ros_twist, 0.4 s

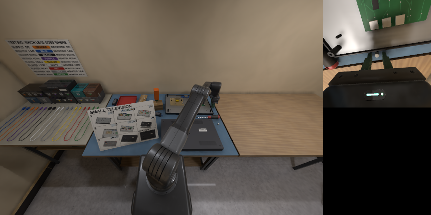R 677 -502 17, -2 -17 -98, 99 -10 0, 29. Base. Head 0 45. Camera -86 -3 757, 71 0 -71, 0 -100 0

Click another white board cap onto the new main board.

twist: {linear: {x: 0.000, y: 0.000, z: 0.000}, angular: {x: 0.00, y: 0.00, z: 0.00}}
gripper: {position: 0.000}
cmd_vel: {linear: {x: 0.000, y: 0.000}, angular: {z: 0.000}}
head: {pan: 0.00, tilt: 0.00}
